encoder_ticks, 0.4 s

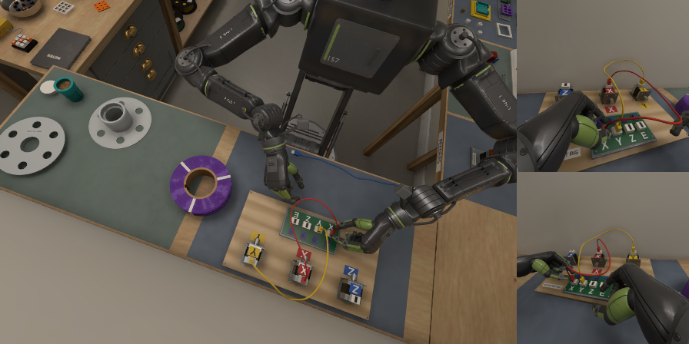R joints 58 44 -65 120 39 -52 94, 488 -17 90, 6 72 -70, 100 -4 5, 13, tips 15 27 124, 15 67 125, 6 43 74, -10 40 66, -21 39 60. L joints 76 55 -88 104 63 -26 79, 555 118 71, 6 -72 -69, -100 -5 -4, 2, tips 15 -34 124, 16 -58 126, 6 -43 74, -10 -40 66, -21 -40 59. Torso joints 371. Base. Camera 703 -105 717, -35 -5 -94, -33 94 7
2702,2545,1308,3412,2490,1459,3120,13,15,27,124,15,67,125,6,43,74,-10,40,66,-21,39,60,2914,2677,1047,3228,2761,1753,2943,2,15,-34,124,16,-58,126,6,-43,74,-10,-40,66,-21,-40,59,371,0,0,2048

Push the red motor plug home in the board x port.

2702,2545,1308,3412,2490,1459,3120,13,15,27,124,15,67,125,6,43,74,-10,40,65,-21,39,60,2910,2677,1047,3228,2756,1755,2946,0,15,-40,124,17,-49,125,6,-43,74,-10,-40,65,-21,-40,59,371,0,0,2048
